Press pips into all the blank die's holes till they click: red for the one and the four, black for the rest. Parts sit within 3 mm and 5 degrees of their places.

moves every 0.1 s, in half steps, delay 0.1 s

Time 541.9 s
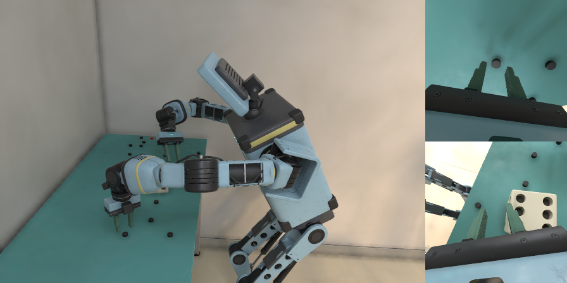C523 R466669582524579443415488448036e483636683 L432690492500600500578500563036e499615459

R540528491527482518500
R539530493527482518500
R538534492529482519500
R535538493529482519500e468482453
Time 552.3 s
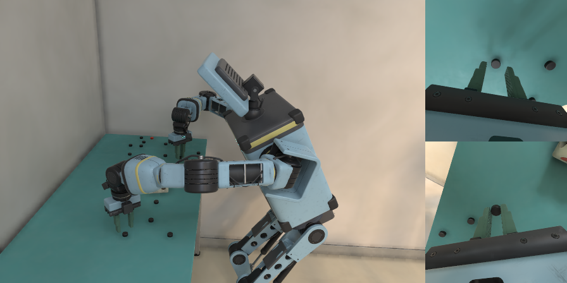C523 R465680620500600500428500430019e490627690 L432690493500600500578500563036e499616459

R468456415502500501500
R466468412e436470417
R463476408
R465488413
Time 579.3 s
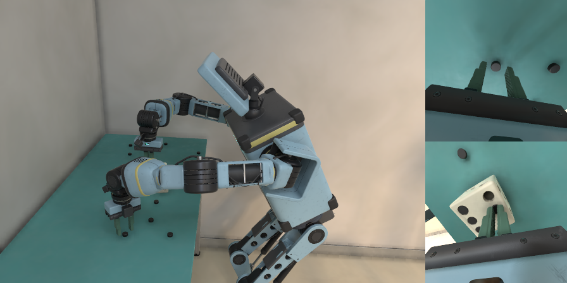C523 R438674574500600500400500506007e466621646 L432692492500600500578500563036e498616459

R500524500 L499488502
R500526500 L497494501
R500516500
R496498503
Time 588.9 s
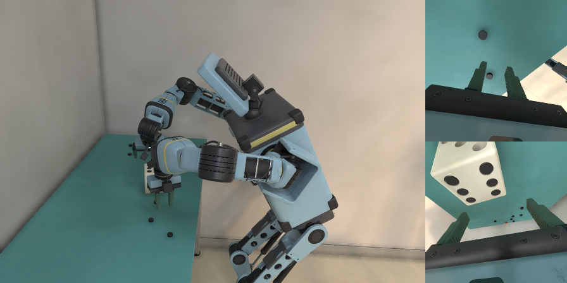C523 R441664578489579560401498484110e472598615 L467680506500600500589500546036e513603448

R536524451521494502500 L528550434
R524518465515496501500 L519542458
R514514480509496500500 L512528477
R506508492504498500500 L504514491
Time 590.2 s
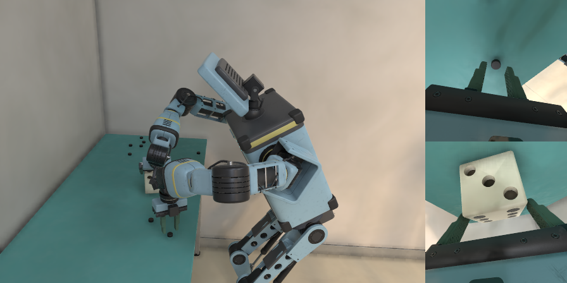C523 R446680574486571569402500479110e471608603 L472693495500600500589500546036e518611440

R497538514 L500518500
R498520508 L500512500
R500510504
hold
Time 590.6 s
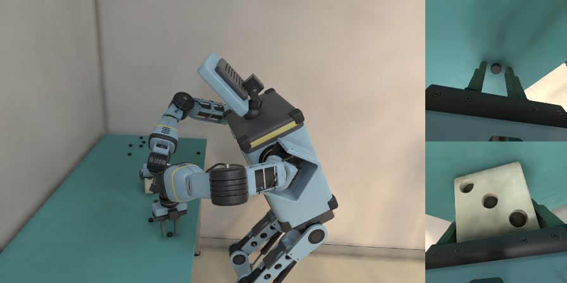C523 R445687577485571569402500479110e470611605 L472696495500600500589500546036e517612440

R500500500 L500500500
R500498500500500500475 L500500500500500500474
hold
R500500500
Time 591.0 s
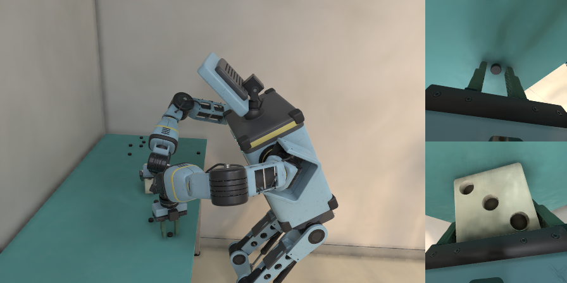C523 R446687577485571569402500479100e470611605 L472696495500600500589500546026e517612440

hold
R500498500
R500490500498500499500 L500496500
R500482500492500498500 L500490500
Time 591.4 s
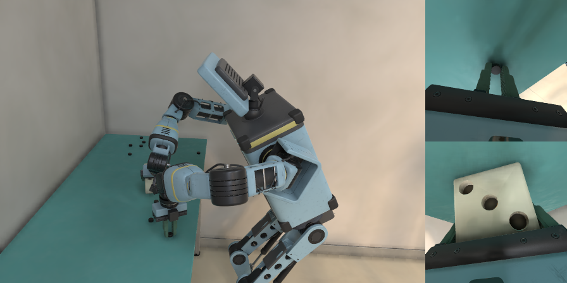C523 R446687577486571569402500479100e469610605 L471696495500600500589500546018e517612440

R500476500481500497500 L500482500
R501476498471500495500 L502476501
R501472498468500493500 L502474501
R501474498466500492500e498476566 L502476501e506484501
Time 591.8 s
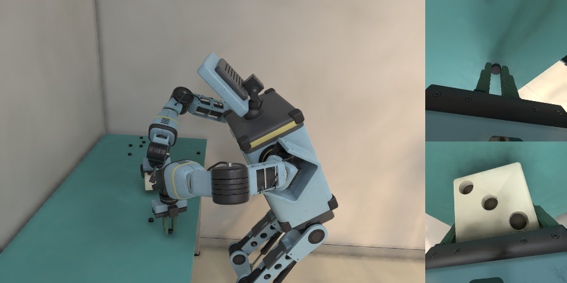C523 R445683577489584553402500479100e468606617 L471691495500600500589500546018e519610440

R501478498466500492500e498482566 L500482500e506486501
R503480499466500492500e500492567 L500488500e503490499
R501482498466500492500e500498567 L500494500
R501486498466500492500e502504568
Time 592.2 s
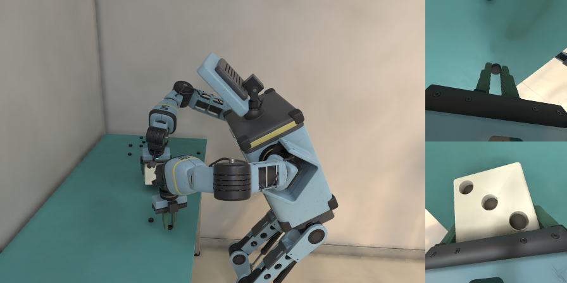C523 R445679576494596528402500479100e468604632 L471688495500600500589500546018e519608440

R503488499466500492500e503510566
R503490499465500494500e506514570
R501492498465500494500e506518563
R500492500466500492500e509520563
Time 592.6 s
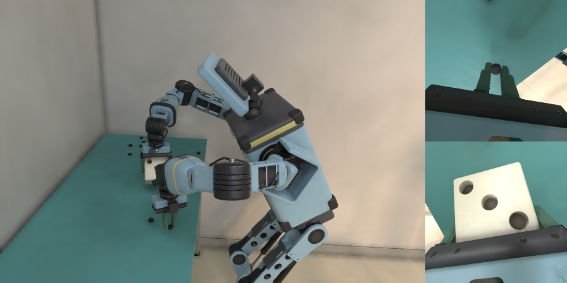C523 R445678576499600501402499479100e469607647 L471688495500600500589500546018e519608440

R500494500466500492500
R503498499466500492500
R503500499466500492500
R501500498464500491500
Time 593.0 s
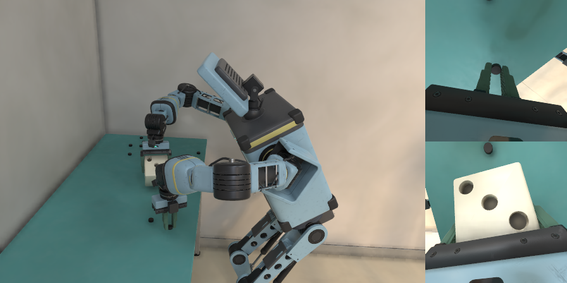C523 R446679576505597475402500479100e471614661 L471688495500600500589500546018e519608440

R501502498464500491500
R502504501466500492500
R502506501465500494500
R500508500463500493500
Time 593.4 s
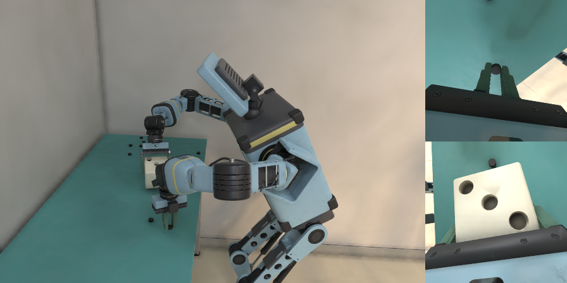C523 R446681576510586450402500480100e475625672 L471688495500600500589500546018e519608440

R500508500466500492500
R500506500470500492500e516536526
R500504500479500496500
R500502500487500498500
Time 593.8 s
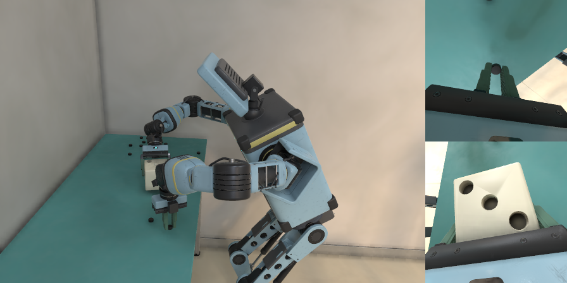C523 R445684576514573433402500480100e479633677 L471688495500600500589500546018e519608440

hold
hold
R502494501498500499500
hold
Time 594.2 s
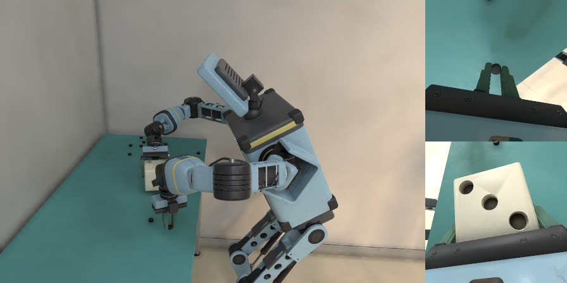C523 R445684576514571431402500480100e479634678 L471688495500600500589500546018e519608440

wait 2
R500496500
R500500500
R500510500
R502514501
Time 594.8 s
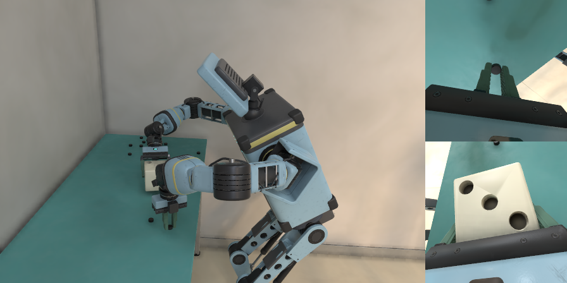C523 R445685576514571431402500480100e479635678 L471688495500600500589500546018e519608440

R502510501
R500506500500500500510
hold
hold
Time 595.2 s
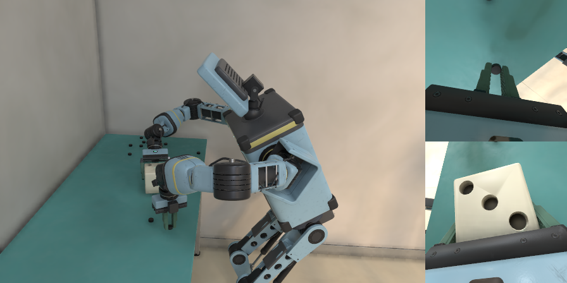C523 R445687576514571431402500480110e479636677 L472688495500600500589500546018e519608440

hold
R500496504 L498494504
R500480509 L497484510
R497454519 L494472526
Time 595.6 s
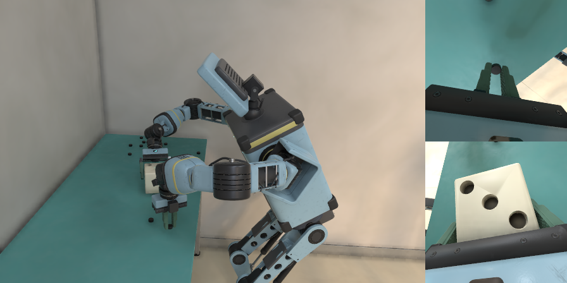C523 R445685577514571431402500480110e479635678 L471687496500600500589500546018e519607441

R494428530 L491460545
R486424547504500502500e518464522 L486454560
R473438558510500503500e514464516 L483456565
R460462572516500504500e509472509 L483464570
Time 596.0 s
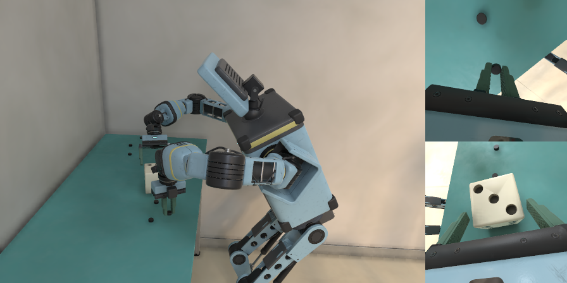C523 R442670586513573433402500480110e483628683 L469677508500600500589500546018e513602448

R448486582522500504500e506480505 L482470572
R440502589524500505460e499480497 L484474573
R439508591526500506460 L483476574
R442512590527500504460 L483480574
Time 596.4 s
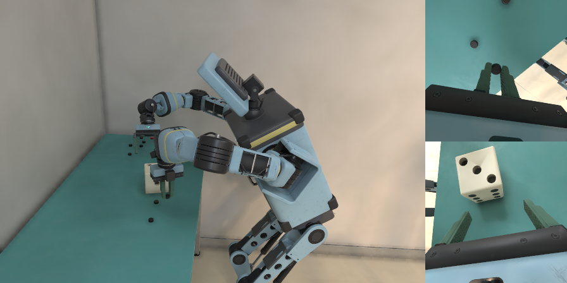C523 R430669606511584447402500480086e484624683 L465671524500600500589500546018e504598461

R440516589529500505460 L483482574e469486563
R439522588528500507464 L482486576
R440524589526500506500 L482488576
R440528589526500506500 L482492576
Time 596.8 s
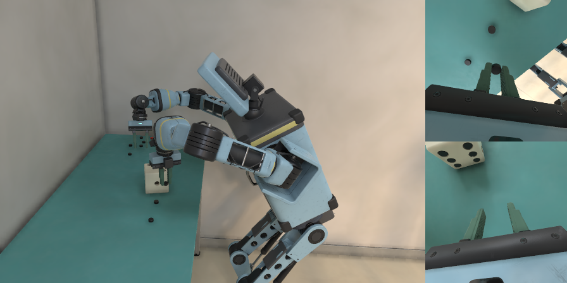C523 R417673626508593465402500479036e481623680 L461668541500600500589500546018e497596475

R441534587528500507500 L482492576
R442540585528500507500 L482496576
R443544583528502507500e478504469 L482500576e481504573
R446550578526502506500e478510467 L483502574
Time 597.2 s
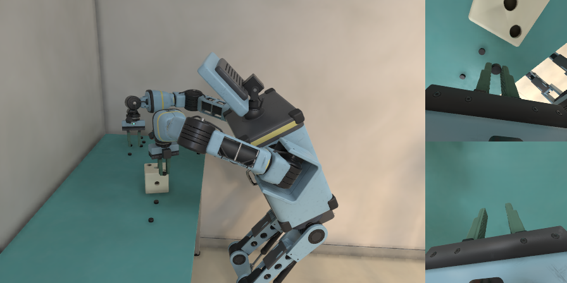C523 R405681645504599484402500480036e477624675 L457667558501600500589500546018e492597491

R453554568523500507500e478514467 L484504568
R466550550520500505500e482520473 L489506555
R476534530515500505500e487514480 L491504536
R488524514 L496506518
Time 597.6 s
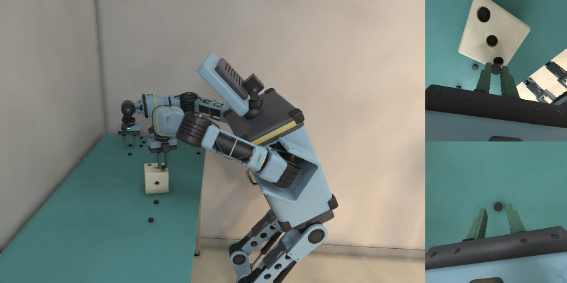C523 R398691657501600499402500480036e473627669 L455668570501600500589500546018e490599503

R496508504504500502500
hold
L502500501
hold
R500504500 L500504500
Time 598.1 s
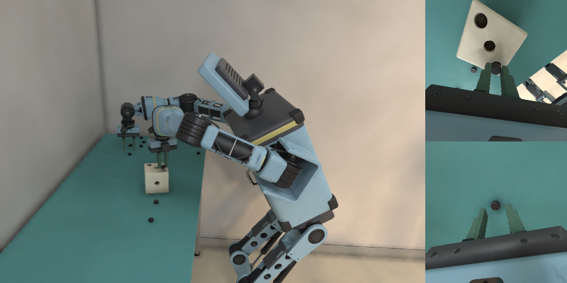C523 R397692657500600500402500480036e473628668 L455668571500600500589500546018e490599504

R500514500 L501508498
R502522501 L502514496499506497500
R500522500 L501516498499512497500
R500520500 L500514500500520500500
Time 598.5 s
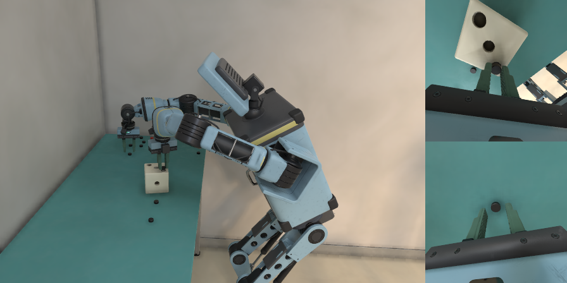C523 R397695658500600500402500480036e473630668 L455670571501600500590499543018e489601504

R500516500 L500508500500530500500
R500508500 L500502500500526500500
L500502500500512500500
hold
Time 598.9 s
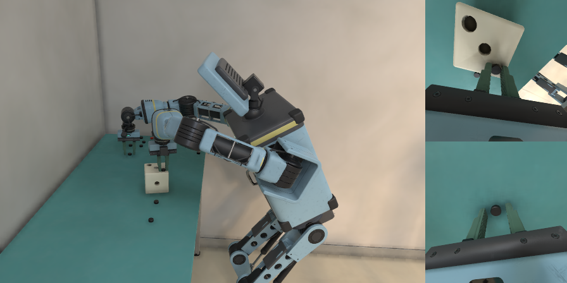C523 R397698657500600500402500480036e473631668 L455672571501600499596499527018e489603504

hold
R500500500500500500474 L500502500500500500510
L500502500500500500506
hold
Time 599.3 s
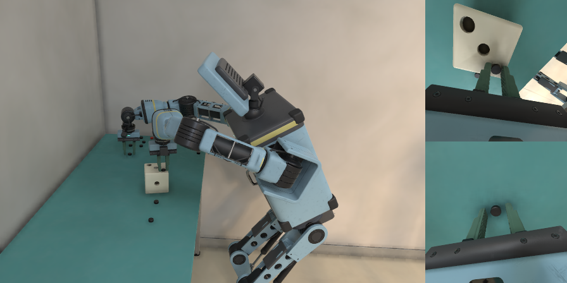C523 R397698657500600500402500480022e473631668 L455672571501600499597500526026e489603504

hold
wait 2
R500494500 L500498500
R500482500 L500490500
R505464489 L500490500500500500484
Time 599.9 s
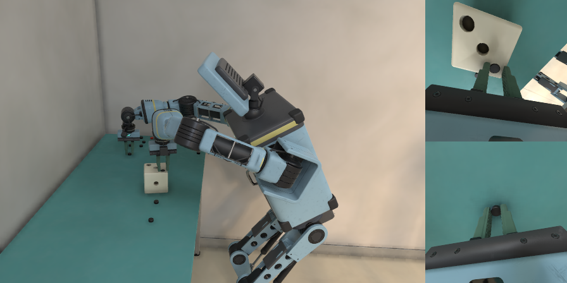C523 R397697657500600500402500480018e473630668 L455672571501600499597499526024e489602504

R516446472
R526442457 L500506500
R531446446 L500518500
R534454441 L500526500
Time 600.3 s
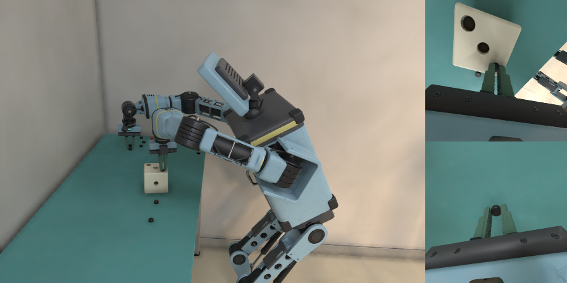C523 R401686650499600500402499480018e476623672 L455672571501600499597499526007e488603504

R534460436 L502528501
R534468436e503474499 L503522499e496510503
R533472434 L503510499e498504504
R534474432 L500496482e502496487
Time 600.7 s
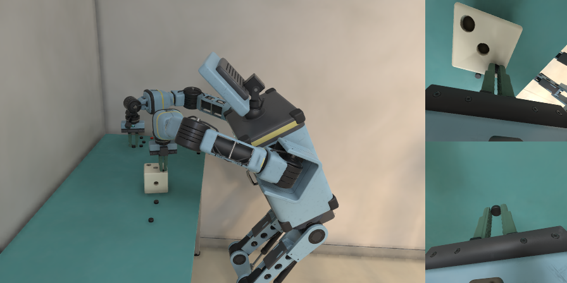C523 R409677636499600500402500480018e477618672 L455672571500600500596500526007e489603503

R536474431 L498482450e507486459
R540478428 L496478422500500500529e514480431
R541480427 L495490411
R537484429 L493506407
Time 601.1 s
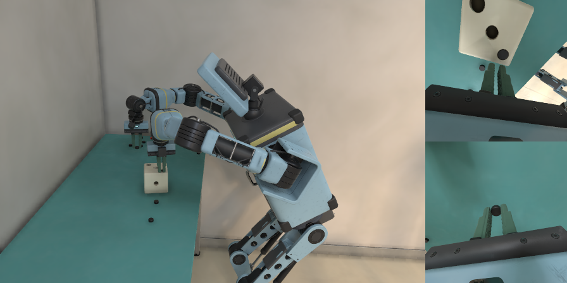C523 R417672620500600500402500480018e476614670 L454669559500600499597500526022e491600490

R537488429 L493514407
R540490428 L494522408
R540492428 L494530408
R538496427 L494538412500500500500e521518435
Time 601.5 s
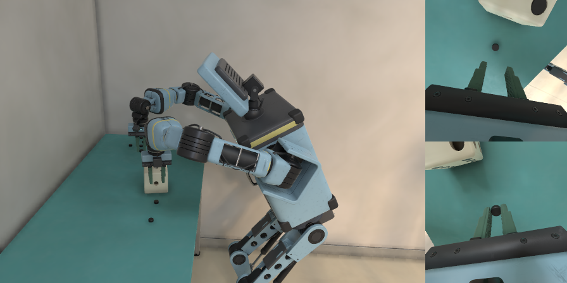C523 R425669604500600500402500480018e473612664 L453673538500600499597500526036e495603473

R538500427 L494544417e521516444
R536502431 L495550424500500500500
R535504435e487488458 L497556438
R528506447 L498550454
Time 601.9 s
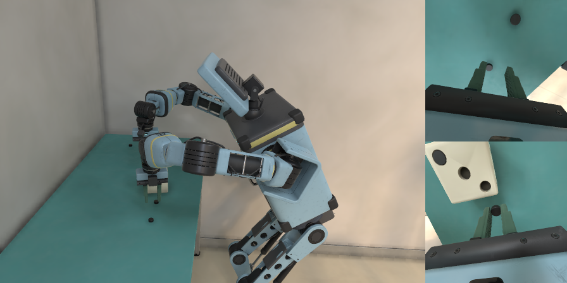C523 R434669588500600500402500480018e470610655 L451683520500600500597500526036e499608462

R519506467 L498536472
R510504485500500500500 L499522488
hold
R500500500
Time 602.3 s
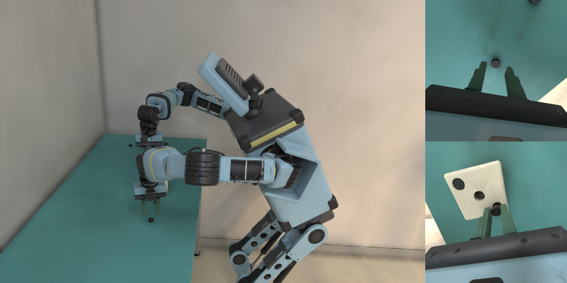C523 R437670582500600500402500480018e469609652 L451690515500600500597500526036e499611460

hold
hold
R497506501 L500508500
R495512502503500499500 L500518500
R495518502503508499500 L500522500
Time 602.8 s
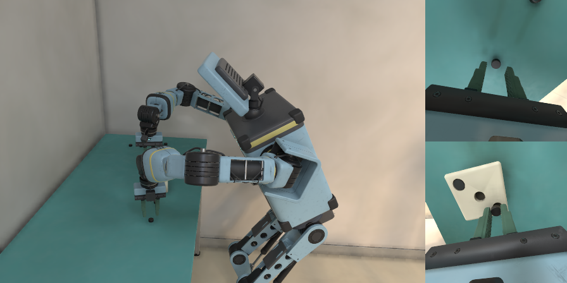C523 R437671582500600500402500480018e469610651 L451691515500600500597500526036e499612460

R498518499502516501500 L500520500
R501512498499524502500 L500516500
R500504500500530500500 L500512500
R500500500500520500500
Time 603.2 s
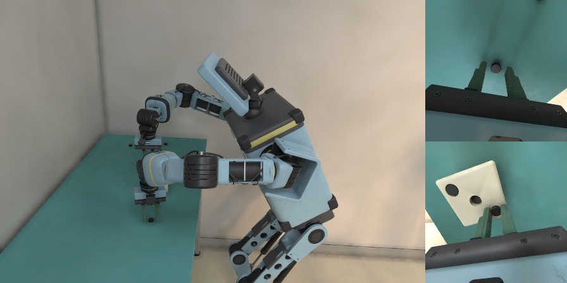C523 R437674582500600501400500494018e469611651 L451695515500600500597500526036e498614461

hold
R500500500
hold
R500500500500500500510
R500500500500500500507
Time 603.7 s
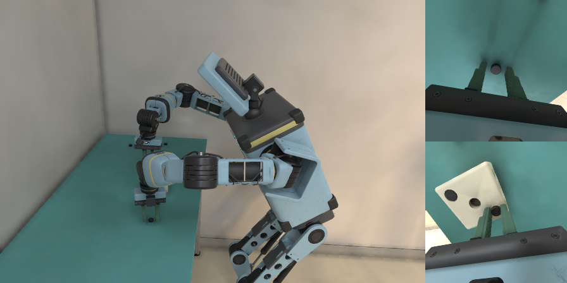C523 R436674582500600501400500500018e469611651 L451696515500600500597500526036e498614461

hold
hold
hold
R500494500 L500498500
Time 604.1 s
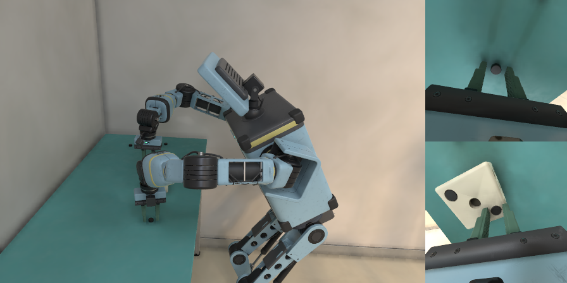C523 R437674582500600501400500500025e469611651 L451696515500600500597500526036e498614461

R500490500500500500483 L500494500
L500486500
R500502500 L500482500
R500514500 L500480500
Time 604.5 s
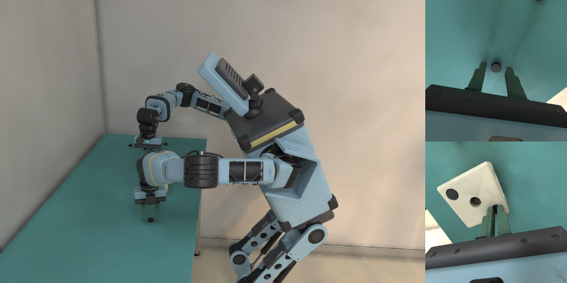C523 R436673582500600501400500500007e469610651 L451693515500600500597500526036e499612460

R500524500 L500482500
R500524500 L500488500
R500526500 L500494500
R500514500 L498498499
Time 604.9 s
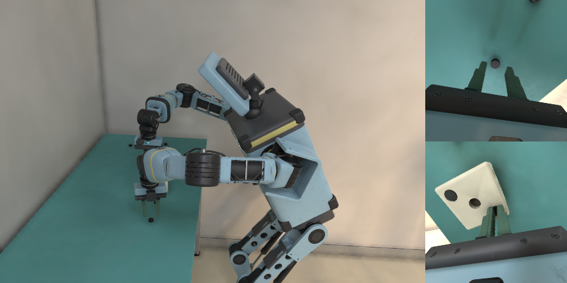C523 R437674582499600500400499500007e469611651 L451690515500600500597500526036e499611460

R496496503
R474464512
R448434523500500500529
R429440532e504478488
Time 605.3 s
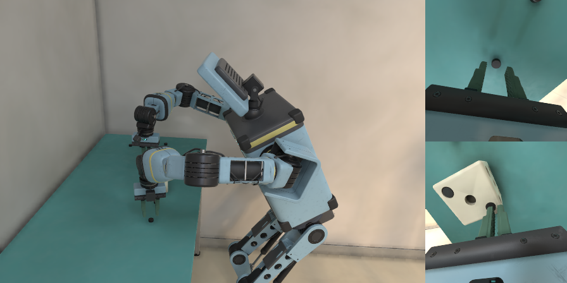C523 R431666584500600501400500500014e469609651 L451690515500600500597500526036e499611460

R412462537
R411486536499500502500
R421504534
R443512525
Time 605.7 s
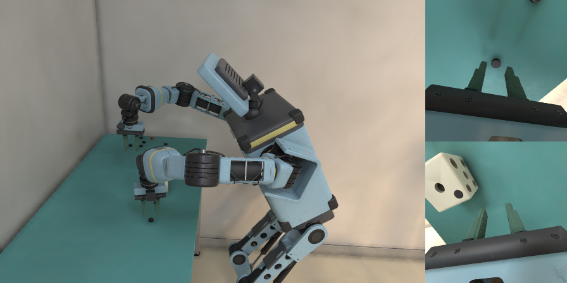C523 R412662592500600500400500500036e468610646 L451690515500600500597500526036e499611460

R466512514500500500500 L500500500
R484508505
hold
hold
